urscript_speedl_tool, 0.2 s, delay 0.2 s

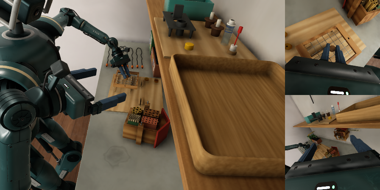R -57 317 456, 71 13 69, 69 7 -72, 110. L -17 710 1131, 47 71 -51, -74 0 -67, 18. Base. Camera 822, 6 60 80, 99 -11 0

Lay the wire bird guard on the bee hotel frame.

speedl(in_tool([0.000, 0.000, 0.000, 0.00, 0.00, 0.00]), a=5) # right
rq_move(0) # right
speedl(in_tool([0.204, 0.091, 0.080, -0.04, 0.01, 0.05]), a=5) # left
rq_move(254) # left
set_base([0.000, 0.000, 0.00])
